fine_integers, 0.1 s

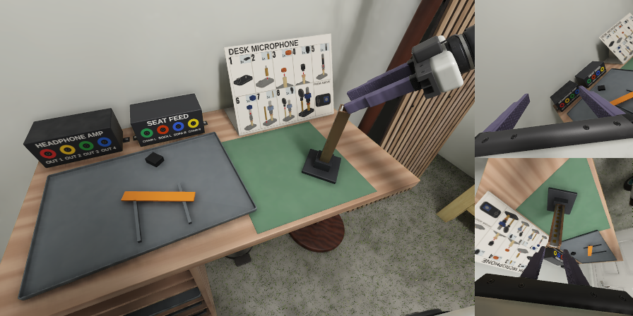R 513 -371 231, 46 56 -69, -79 62 -3, 46. L 430 389 350, 95 -14 -28, -25 -88 -40, 128. Base. Head -13 46. Camera 148 -18 494, 68 -16 -72, -22 -97 0
51289,-37060,23068,-10542,21290,4139,4553,43047,38893,34961,-22912,6825,-17696,12800,0,0,0,-2263,8041

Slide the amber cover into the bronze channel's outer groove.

51014,-36190,24237,-11511,20478,3698,4553,43044,38896,34963,-22912,6825,-17697,12800,-1,0,-3,-2247,8034
